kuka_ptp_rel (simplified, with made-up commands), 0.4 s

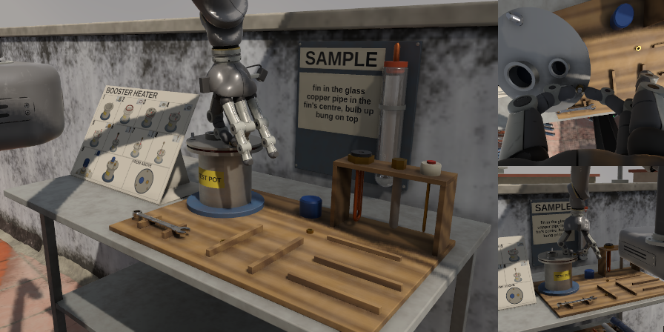R joints -43 45 -35 105 31 43 72, 606 155 181, 10 3 -99, -15 -99 -4, 15, tips 0 -22 159, 30 106 172, 0 16 160, -30 102 173. Torso joints 906. Base. Camera -30 -565 385, 67 70 -26, 72 -69 0

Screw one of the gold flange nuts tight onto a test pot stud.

PTP_REL {A1 9.47, A2 -3.72, A3 12.54, A4 0.72, A5 -11.53, A6 -6.34, A7 -36.63}
GRIP(12.7)
SET_thumb({thumb_x 0.0, thumb_y 2.2, thumb_z -0.7})
SET_index({index_x 0.0, index_y 6.4, index_z -5.4})
SET_ring({ring_x 0.0, ring_y 14.9, ring_z -10.9})
